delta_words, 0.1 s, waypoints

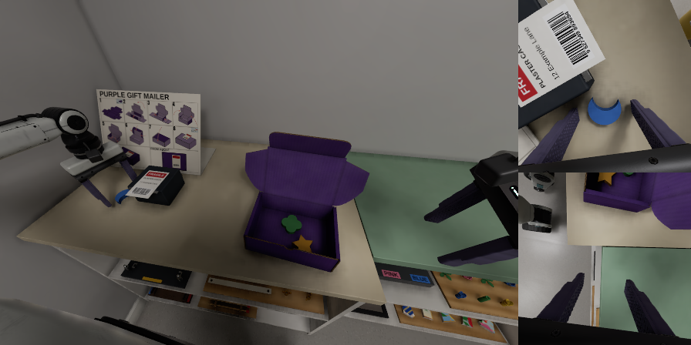R 345 309 160, 4 98 17, 26 -17 95, 70. L -465 444 392, 0 100 0, -51 0 -86, 90. Base. Head 15 42. Camera 1331, 0 67 74, 100 0 0

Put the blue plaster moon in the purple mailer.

R left 1 tipaway 1 L down 13 close 4 B500500500 E500500
